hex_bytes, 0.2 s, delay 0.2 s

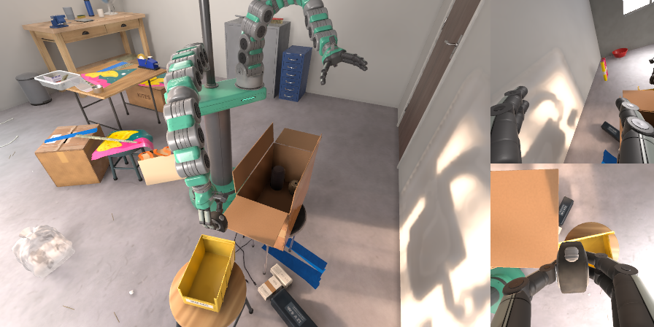R -99 673 533, 22 97 -9, -38 1 -92, 25, tips 0 -21 145, 12 21 146, -12 21 146. L 363 296 909, 9 27 -96, -91 41 3, 126, tips 0 75 145, 12 -74 147, -12 -74 147. Camera 1413, 0 62 78, 100 0 0

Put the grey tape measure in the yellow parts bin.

7818BC98F7A78009B7EA2800800800800800800800800800800800801800800800000800800800800800800800800800
